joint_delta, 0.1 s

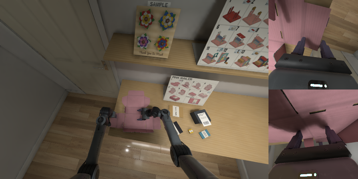R joints 9 2 -3 56 -62 -41 -33, 404 -43 21, 2 64 -77, -100 3 0, 80. L joints -6 -1 -1 87 -7 -80 6, 387 213 37, 0 -5 -100, 3 100 -5, 53. Torso joints 732. Base. Head 0 63. Camera 223 1 945, 45 0 -89, 0 -100 0

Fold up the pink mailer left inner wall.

R498500493489515505485501 L498485507503491497495497 T499 B500500500
